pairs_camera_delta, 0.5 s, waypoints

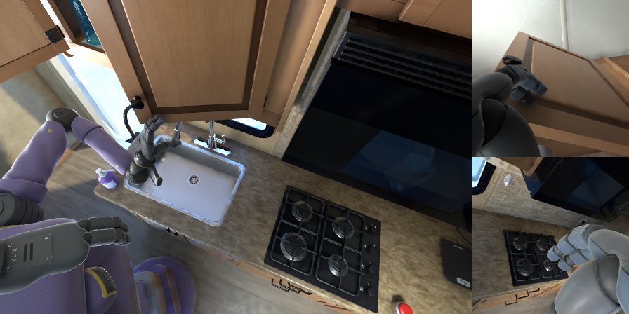R -234 143 339, -7 51 86, 92 -31 25, 83, tips 17 -11 104, 26 92 107, 7 92 107. L -195 -77 642, 81 -58 13, 18 45 87, 83, tips 17 23 97, 26 -104 99, 7 -104 99. Camera 1165, 7 -51 -86

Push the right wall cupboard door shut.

R: position x=+0 y=+0 z=+0 rotation rx=-0.2 ry=-0.3 rz=+0.2 | L: position x=-10 y=-78 z=+45 rotation rx=+0.6 ry=-4.1 rz=-7.3 thumb thumb_x=+0 thumb_y=+0 thumb_z=+0 index index_x=+0 index_y=+0 index_z=+0 middle middle_x=+0 middle_y=-1 middle_z=-1
